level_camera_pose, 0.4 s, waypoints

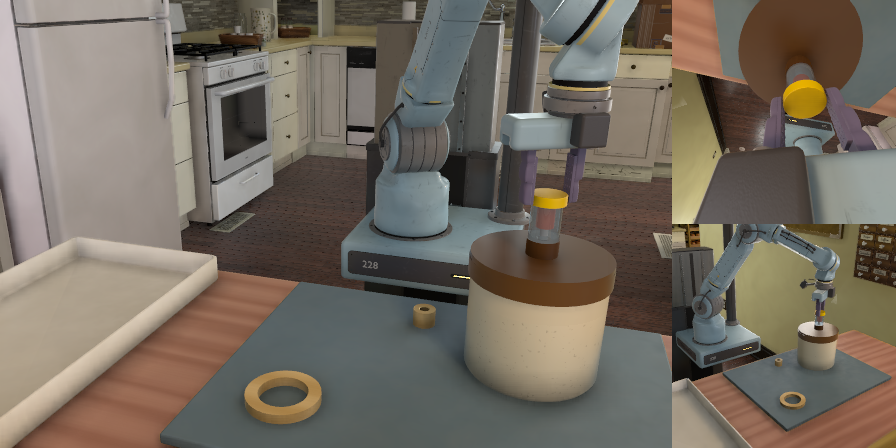R 260 209 700, 0 100 1, -99 0 -17, 41. Camera 1249, 0 34 94, 100 0 0
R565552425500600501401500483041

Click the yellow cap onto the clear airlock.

R565557425502600503401502483031
